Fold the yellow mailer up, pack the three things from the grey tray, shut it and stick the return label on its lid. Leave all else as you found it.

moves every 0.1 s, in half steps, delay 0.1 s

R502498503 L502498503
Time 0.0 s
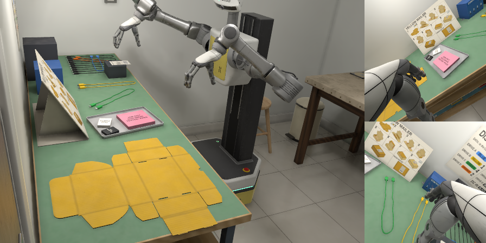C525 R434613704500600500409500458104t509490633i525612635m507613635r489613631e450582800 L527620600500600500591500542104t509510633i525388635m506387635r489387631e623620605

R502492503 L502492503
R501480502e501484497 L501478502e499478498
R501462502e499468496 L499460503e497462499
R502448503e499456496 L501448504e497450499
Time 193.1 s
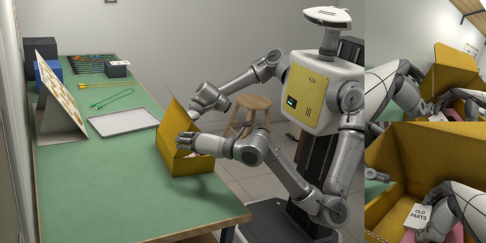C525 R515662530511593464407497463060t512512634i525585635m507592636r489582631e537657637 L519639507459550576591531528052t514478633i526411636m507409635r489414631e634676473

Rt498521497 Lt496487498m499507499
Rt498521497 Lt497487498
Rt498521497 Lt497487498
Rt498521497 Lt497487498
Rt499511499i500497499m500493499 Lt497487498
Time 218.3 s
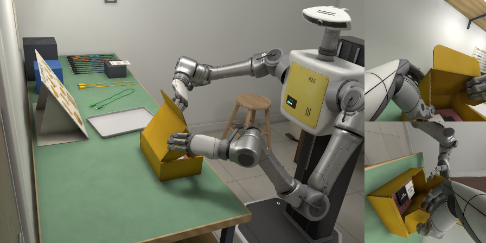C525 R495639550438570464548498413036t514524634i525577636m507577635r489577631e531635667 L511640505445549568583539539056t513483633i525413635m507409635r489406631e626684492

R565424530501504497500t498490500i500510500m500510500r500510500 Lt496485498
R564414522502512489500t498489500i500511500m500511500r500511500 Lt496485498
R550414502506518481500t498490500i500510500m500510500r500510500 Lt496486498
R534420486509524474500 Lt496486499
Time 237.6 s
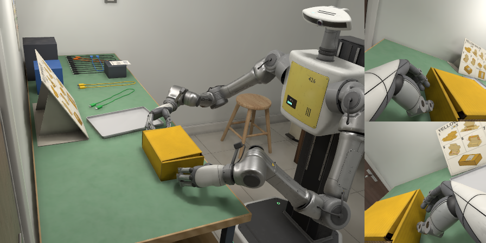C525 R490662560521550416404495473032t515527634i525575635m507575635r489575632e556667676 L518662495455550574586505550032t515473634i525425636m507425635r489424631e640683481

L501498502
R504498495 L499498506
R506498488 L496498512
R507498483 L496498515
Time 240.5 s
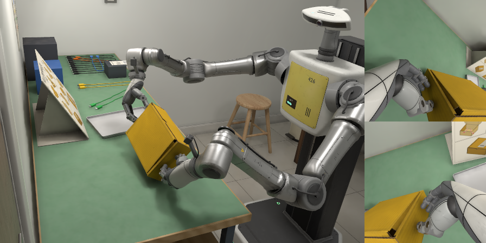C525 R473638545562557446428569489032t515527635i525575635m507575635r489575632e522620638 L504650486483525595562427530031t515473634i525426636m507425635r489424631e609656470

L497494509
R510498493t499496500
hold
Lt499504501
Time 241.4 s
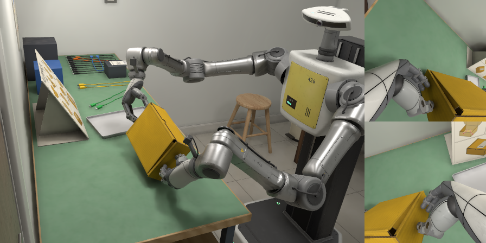C525 R474638545560558445426566489032t515527634i525575635m507575635r489575632e522621639 L505650487482527595563429532032t515474634i525426636m507425635r489424631e609657470

R546528521476500532500 L524506532476500532500
R545530520476500532500 L522510531477500533500
R543534516474500530500 L522512528478498532500t500501501
R542536515474500530500e549572561 L522514528477498530500
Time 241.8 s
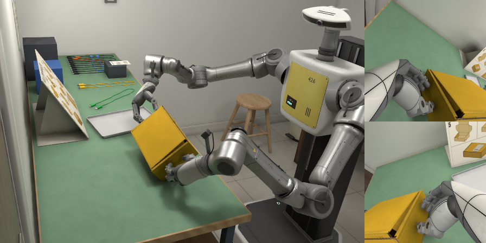C525 R481643551547560436414546480032t515527634i525575635m507575635r489575632e528635657 L509652490475538589576451542034t514475634i525426636m507425635r489424631e618666471

R540540511474500530500t499496501e554572553 L522516528477498530500t500500501
R537540511474502530500 L521518530478500532500
R533542509476502529500 L519520528480500531500t500501500
R531540506478500528500 L515520526481500528500t500501500
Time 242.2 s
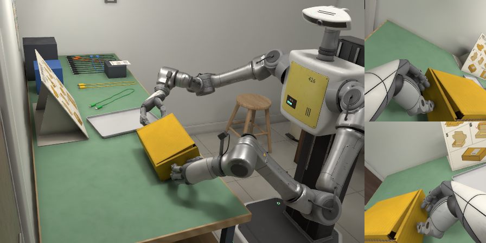C525 R487651555534557426406522474032t515526634i525575635m507575635r489575632e539649670 L514656493466546582584476548032t514474635i525426636m507425635r489424631e628674475

R527538503480500524500 L513520522483498524500t500501500
R523534501482502520500 L509518520486498522500
R518528497484502516500t500498501 L507516517490498517500
R514520495488502511500 L504512517493498515500t500501500
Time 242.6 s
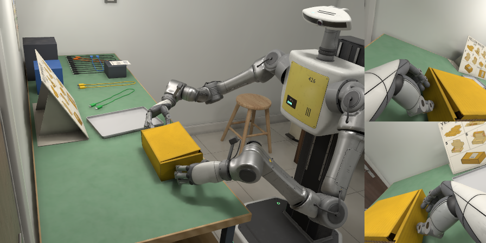C525 R490659557525553419404502472034t514525634i525575635m507575635r489575632e551661675 L517660496458550576587498549032t515473635i525426636m507425635r489424631e636681479

R510512493492502506500t500499501
hold
Rt500500501
Rt500500499
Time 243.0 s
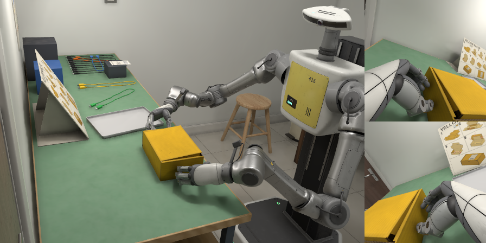C525 R491662558522550416404495472034t514525635i525575635m507575635r489575632e555665676 L517662496455550574587505550030t515472634i525426636m507425635r489424631e639683481

R506500491 L500500510501500502500
R502500503500504500500t500500499 L502500496t499503501
R499498516 L506496481498504501500
R499498516498504501500t500500501 L505480479490512502500t500502500
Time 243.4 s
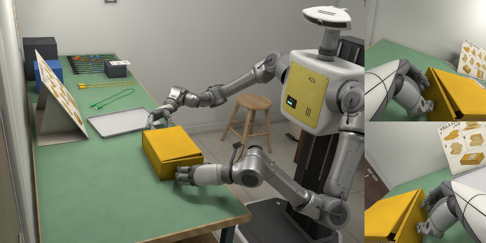C525 R491662559521550416404495473033t515526634i525575635m507575635r489575632e555666676 L517662495455550574587505549032t515474635i525426636m507425635r489424631e639683481

Rt500501500 L502462489482522505500t500499500e480460450
L498454497477528506500
R501498502 L499452498477530506500t500499500
L499452498477530506500
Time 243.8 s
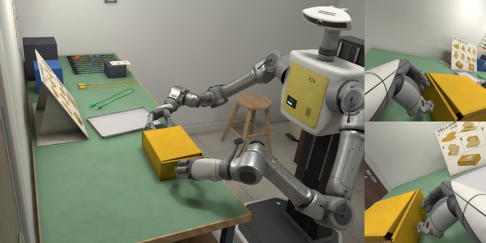C525 R490662560520549415404495474032t515527634i525575635m507575635r489575632e556666677 L518655493466558574594514533032t515474635i525426636m507425635r489424631e637676471

L500452500477530506500
L499456503475530505500
L497460507475530505500
L496466512477530506500
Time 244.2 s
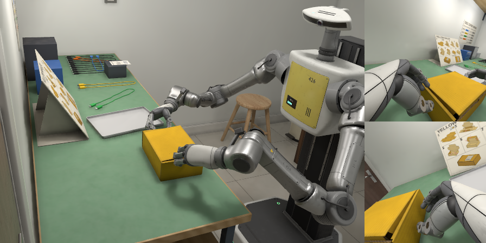C525 R490662560520549415404494474032t515527634i525575635m507575635r489575632e556666678 L518647493479570569597521509032t515474635i525426636m507425635r489424631e631664462

L495472518477530506500
L494480526477530506500
L493486532475530505500
L492492535475530505500
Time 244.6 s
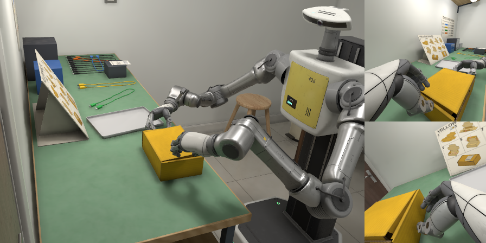C525 R490662560520549415404494474032t515527634i525575635m507575635r489575632e556666678 L516642497490580560595525483032t515474635i525426636m507425635r489424631e623654458

L493494539477530506500
L494498541477530506500
L494498541476530507500
L492498542476530507500
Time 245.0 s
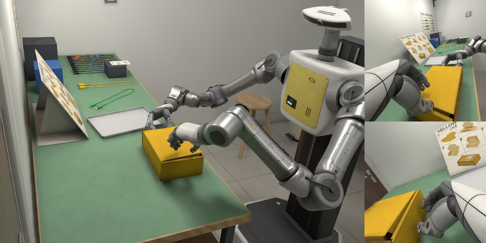C525 R490662560520549415404494474032t515527634i525575635m507575635r489575632e556666678 L515642505498589546588524459032t515474635i525426636m507425635r489424631e615647458

L492498542477530506500
L492498542477530506500
L492498542476530507500
L494498543476530507500
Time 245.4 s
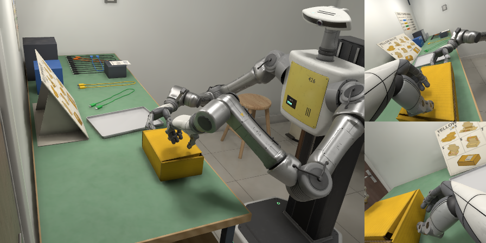C525 R490662560520549415404495474032t515527634i525575635m507575635r489575632e556666678 L513643513502595530576518437032t515474635i525426636m507425635r489424631e606641461

L494498543475530505500
L494500541476530504500
L494500541477530506500
L494500541477530506500
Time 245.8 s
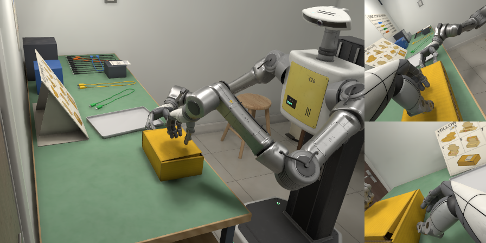C525 R490662560520549415404494474032t515527634i525575635m507575635r489575632e556666678 L511643521503599513559508420032t515474635i525426636m507425635r489424631e597635466

L496498539477528506500
L498498526486518505500
L501498509495506503500
hold
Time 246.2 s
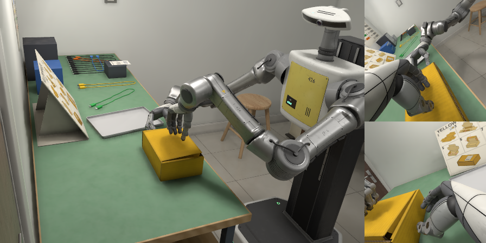C525 R490662561520549415404495474032t515527634i525575635m507575635r489575632e556666678 L510644527501600499545499411032t515474635i525426636m507425635r489424631e591630471

hold
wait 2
L503500501
L503506501
L503510501
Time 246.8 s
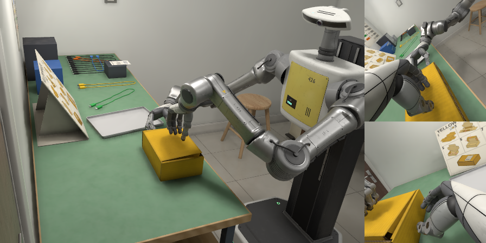C525 R490662561520549415404494474032t515527634i525575635m507575635r489575632e556666678 L510644527500600500545499411032t515474635i525426636m507425635r489424631e591630471

L502510499
L502510499500498500500
L503510501
L503510501
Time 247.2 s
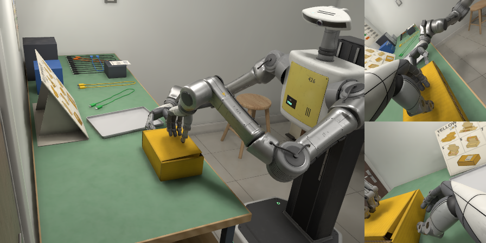C525 R490662561520549415404495474032t515527634i525575635m507575635r489575632e556666678 L510646527500600500546499411032t515474635i525426636m507425635r489424631e591631471

L503510501
L502510499
L502510499
L502514499
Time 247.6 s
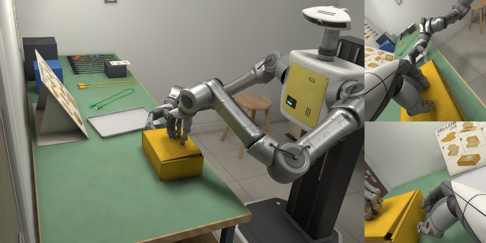C525 R490662561520549415404494474032t515527634i525575635m507575635r489575632e556666678 L510648527500600500546500411032t515474635i525426635m507425635r489424631e592632471

L502514499
L502512499i500499500
L503512498
hold
